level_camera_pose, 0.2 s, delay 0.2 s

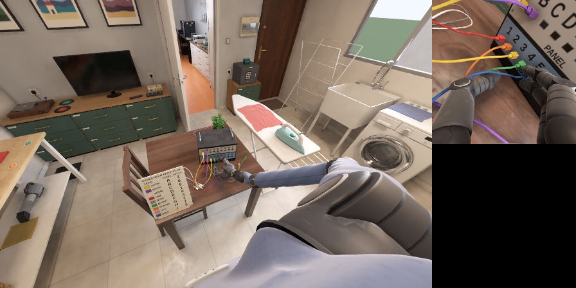R 2 942 741, -63 41 66, 47 -47 75, 41, tips 0 -18 177, 15 47 177, -15 44 175. Base. Camera 1736, 0 69 73, 100 0 0
R500735435437541566547453575041t500500500i500500500m500500500 B500500500

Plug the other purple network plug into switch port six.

R500735434436542565547454575043t500499500i500499501m500502502
